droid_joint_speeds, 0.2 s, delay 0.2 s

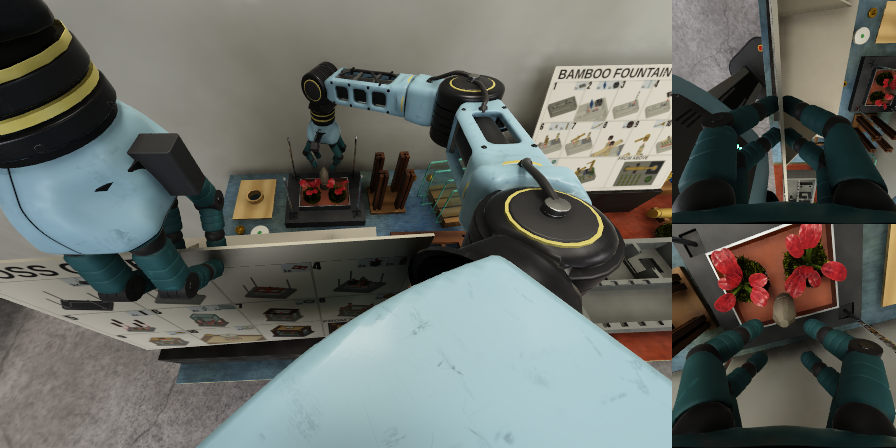R joints 78 54 -87 71 85 -81 -19, 547 -385 131, 0 0 -100, 81 59 0, 37, tips 19 -27 131, 19 26 131, -19 25 131, -19 -25 131. L joints 150 17 -99 109 -33 83 44, 261 -15 440, 0 0 -100, 77 -64 0, 0, tips 19 3 130, 19 -11 130, -19 -9 130, -19 5 130. Torso joints 753. Base. Head -41 57. Camera 107 -48 640, 41 -36 -84, -65 -76 0

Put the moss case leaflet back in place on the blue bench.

[0.00, 0.00, 0.00, 0.00, 0.00, 0.00, 0.00, 0.67, 0.000, 0.000, 0.000, 0.000, 0.000, 0.000, 0.000, 0.000, 0.000, 0.000, 0.000, 0.000, 0.00, 0.00, 0.00, 0.00, 0.00, 0.00, 0.00, 1.00, 0.000, 0.000, 0.000, 0.000, 0.000, 0.000, 0.000, 0.000, 0.000, 0.000, 0.000, 0.000, 0.000, 0.000, 0.000, 0.00, 0.00, 0.00]
